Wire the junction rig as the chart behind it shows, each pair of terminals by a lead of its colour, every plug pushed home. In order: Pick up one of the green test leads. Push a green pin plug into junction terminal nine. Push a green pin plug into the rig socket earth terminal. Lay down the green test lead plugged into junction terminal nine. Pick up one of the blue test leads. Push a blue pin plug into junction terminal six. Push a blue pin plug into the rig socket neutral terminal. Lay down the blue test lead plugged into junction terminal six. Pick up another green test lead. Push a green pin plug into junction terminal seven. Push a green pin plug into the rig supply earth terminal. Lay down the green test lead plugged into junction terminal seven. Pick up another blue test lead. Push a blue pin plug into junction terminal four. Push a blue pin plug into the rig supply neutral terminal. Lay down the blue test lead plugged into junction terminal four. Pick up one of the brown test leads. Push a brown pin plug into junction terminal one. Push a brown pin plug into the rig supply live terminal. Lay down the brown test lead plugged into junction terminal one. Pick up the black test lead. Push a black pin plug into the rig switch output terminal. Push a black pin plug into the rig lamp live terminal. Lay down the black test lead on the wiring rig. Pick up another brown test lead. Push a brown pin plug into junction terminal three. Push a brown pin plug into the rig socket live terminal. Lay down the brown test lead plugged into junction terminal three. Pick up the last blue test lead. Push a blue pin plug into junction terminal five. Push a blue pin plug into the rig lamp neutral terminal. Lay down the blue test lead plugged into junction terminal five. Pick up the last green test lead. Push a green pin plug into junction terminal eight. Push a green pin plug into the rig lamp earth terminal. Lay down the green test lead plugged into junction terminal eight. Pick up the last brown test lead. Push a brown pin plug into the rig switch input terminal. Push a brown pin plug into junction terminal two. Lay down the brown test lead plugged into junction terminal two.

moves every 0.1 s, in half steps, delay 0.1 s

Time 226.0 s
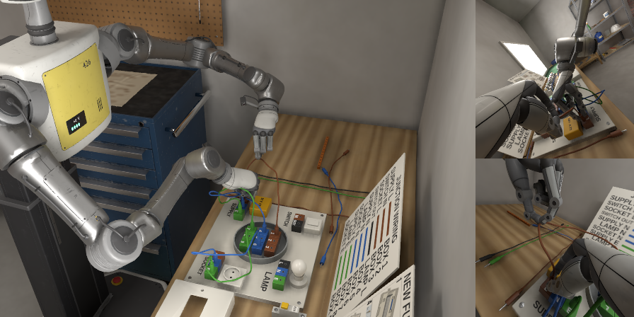C533 R505722538502594534600497502001t516537635i517561637m507548570r489546562e427686448 L517699555495594466514534593000t519454623i520442624m507451567r489454560e466652657

Ri501492498r500499502 Lt502484492
Rm500500502 Lt502484492
Rt501507498 Lt502484492
Rr500500501 Lt502484492
Rt501507498m500500501 Lt502484492
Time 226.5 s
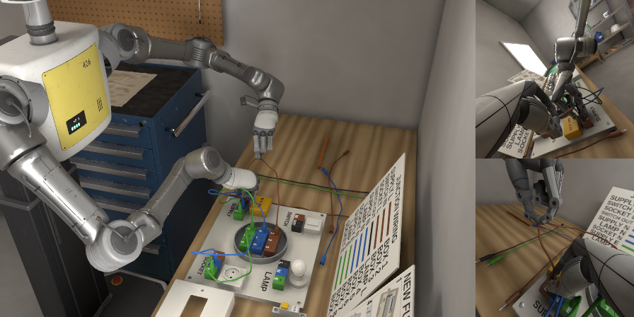C533 R505722538502594534600497502001t516537635i517561637m507547573r489545565e427686448 L517699555495594466514534593000t519454623i520442624m507451567r489454560e465652657

Rt500503499i500497499m500500503r500499502 Lt502484492
R497494497t500497499i500505499m500500505r500499504 L497502499t502484492
R496484491t499493499i499510498m500500506r500499505 L498516501t502484492
R497472484t499492499i499510498m500500502r500499504e509484481 L500534504t502484492
R499450477t499493500m500500502e514474472 L504554509t502484492
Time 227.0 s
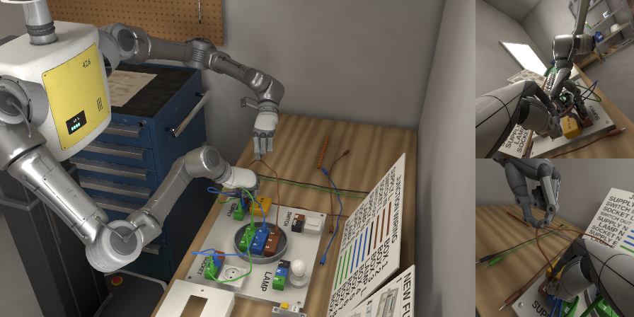C533 R505719537503594534600497502010t515532634i517569635m507547579r489543570e428684446 L517703555495594466514534593000t519454623i520442624m507451567r489454560e465654656

R498430470t499495500i500503500r500500501e519468468 L505570513t502484492
R497416473501500502500e522464471 L505576513t502484492
R495412478502498504500i500500501e528460475 L505568511t502484492
R495408487t500501500e531458480 L504550509t502484492
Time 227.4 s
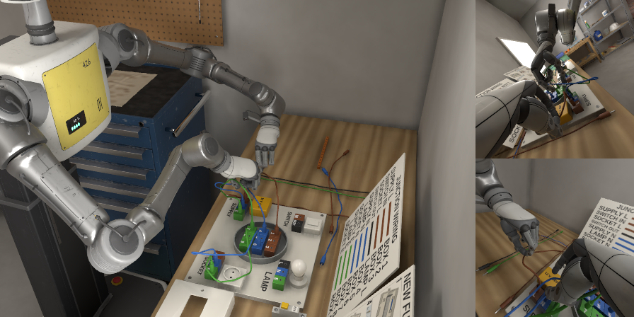C533 R505703532502594535600498502016t515527634i517572635m507547580r489543571e432677440 L519718558495594466514535593000t519454623i520442624m507451567r489454560e463661653

R492410492502498504500t501502500e533458486 L501532506t502484492
R490416496e532460493 Lt502484492
R488428498e527466497 L496502502t502484492
R490450502501500502500 Lt502484492
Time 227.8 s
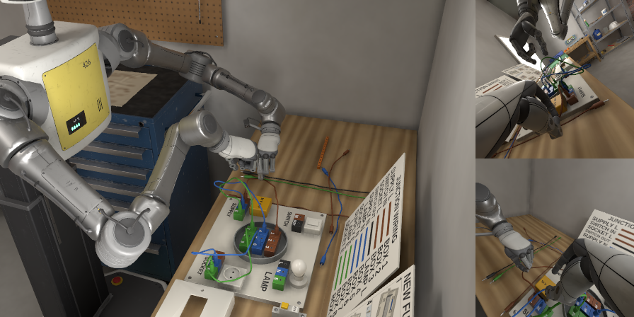C533 R503686531500594535600499502014t515529634i516572636m507547580r489543571e437670438 L519722559495594466514534593000t519454623i520442624m507451567r489454560e463663652

R494470502 L497498499t502484492
R496486500 Lt502484492
Lt502484492
R497498499 Lt502484492
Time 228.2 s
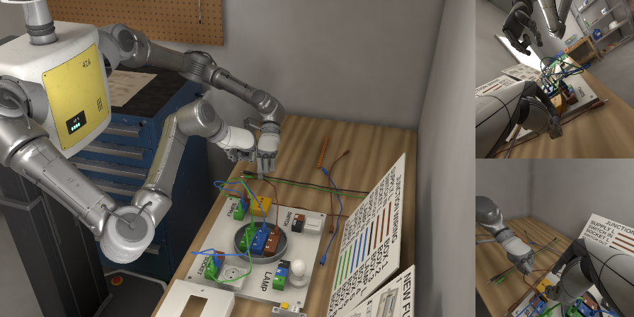C533 R503683531499593536600500502014t515529634i516572636m507547580r489543571e439668438 L519722559495594466514534593000t519454623i520442624m507451567r489454560e463663652

Lt502484492
Lt502485493i502515492
Lt499497501i500504500m500501503r500501503
L497496499t495521509i497481509m500501506r500503507
Lt493536510i496465510m500503509r500503508
Li497466507m500500507r500502507
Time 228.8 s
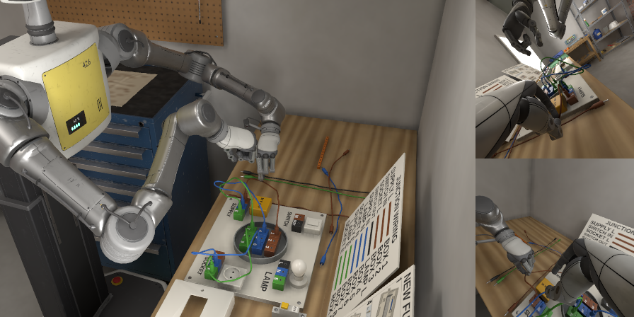C533 R503683531499593536600500502014t515529634i516572636m507547580r489543571e439668438 L519722559495594466514534593017t515472632i517424633m507453574r489457566e463663652

Lt496521501m500500507r500500505
Lt499509499
Lt500503499
hold
